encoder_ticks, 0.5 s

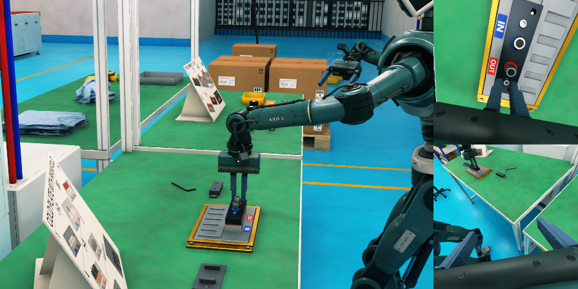R joints -17 65 30 121 -64 75 -49, 365 -287 270, 29 77 -57, 94 -35 0, 110. L joints 58 72 -70 73 84 -77 -74, 442 533 72, 0 -1 -100, 96 27 -1, 15. Torso joints 432. Base. Camera -86 1964 626, 37 -89 -26, -92 -39 2
1859,2783,2388,3424,1318,2900,1489,110,2704,2862,1253,2880,3004,1171,1207,15,432,0,0,2048

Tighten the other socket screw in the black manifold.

1861,2785,2390,3424,1320,2901,1492,110,2732,2855,1226,2859,3009,1169,1848,15,430,0,0,2048
